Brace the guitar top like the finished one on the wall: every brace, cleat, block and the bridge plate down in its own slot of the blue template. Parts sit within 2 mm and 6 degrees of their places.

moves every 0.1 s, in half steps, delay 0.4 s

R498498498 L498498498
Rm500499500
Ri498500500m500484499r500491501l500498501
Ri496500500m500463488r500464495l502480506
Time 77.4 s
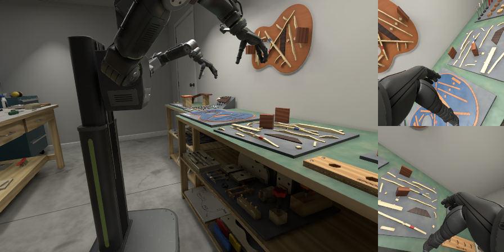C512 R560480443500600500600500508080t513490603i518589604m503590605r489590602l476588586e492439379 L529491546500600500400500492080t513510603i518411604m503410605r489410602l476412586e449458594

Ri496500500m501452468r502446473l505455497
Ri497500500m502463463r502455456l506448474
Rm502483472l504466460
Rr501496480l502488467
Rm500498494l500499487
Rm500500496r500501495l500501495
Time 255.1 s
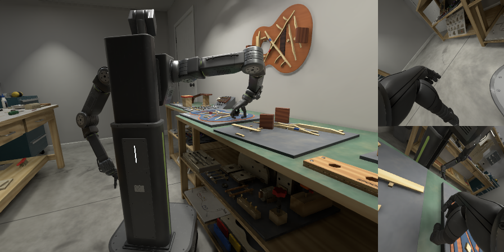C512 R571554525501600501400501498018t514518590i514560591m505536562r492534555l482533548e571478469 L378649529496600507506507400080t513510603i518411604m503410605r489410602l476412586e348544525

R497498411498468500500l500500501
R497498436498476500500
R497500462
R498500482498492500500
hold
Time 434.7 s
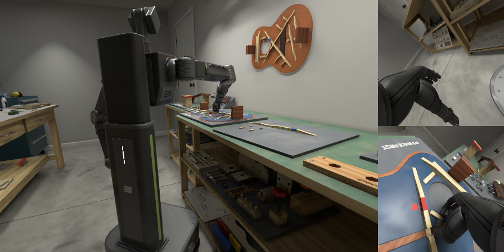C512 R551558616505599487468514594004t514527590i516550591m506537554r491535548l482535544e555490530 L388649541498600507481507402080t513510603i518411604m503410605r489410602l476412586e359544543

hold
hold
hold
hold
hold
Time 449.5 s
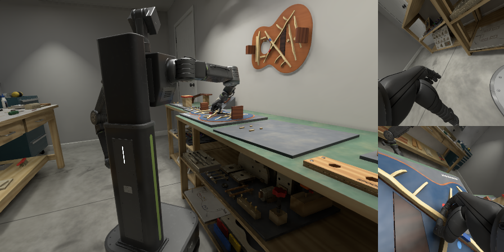C512 R548555603500600499411500546000t514529590i515547591m506537555r492535549l482534545e558492525 L388649541498600507481507402080t513510603i518411604m503410605r489410602l476412586e358544543

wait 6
R500498498500498498500
hold
hold
hold
hold
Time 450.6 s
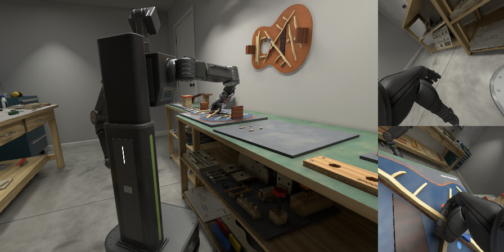C512 R548555602499600498412500547000t514529590i515547591m506537555r492535549l482534545e558491525 L388649541498600507481507402080t513510603i518411604m503410605r489410602l476412586e358544543

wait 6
R498500498
R498506498
R498512498
R500512498
R500510500
hold
hold
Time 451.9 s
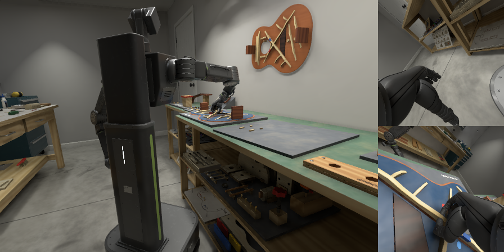C512 R548555602500600498411501546000t514529590i515547591m506537555r492535549l482534545e558492525 L388649541498600507481507402080t513510603i518411604m503410605r489410602l476412586e358544543

hold
hold
hold
hold
hold
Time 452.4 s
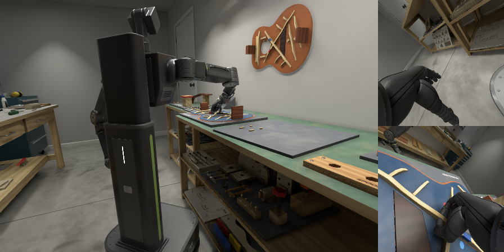C512 R548557603500600498411501546000t514529590i516547591m506537555r492535549l482534545e558493526 L388649541498600507481507402080t513510603i518411604m503410605r489410602l476412586e358544543

hold
hold
R498492498
R498486498
R498484498500500502500
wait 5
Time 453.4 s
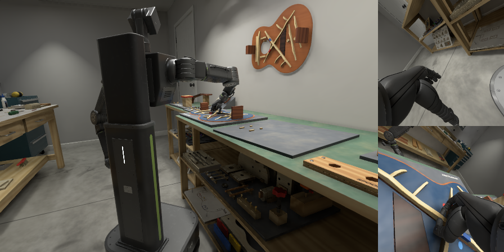C512 R548556603499600498411501546000t514529590i515547591m506537555r492535549l482534545e558492525 L388649541498600507481507402080t513510603i518411604m503410605r489410602l476412586e358544543

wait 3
R500500500
R500506500
R498510498t502504498i501496499m500501499r500501499l500500499
R498512498
R498510498
hold
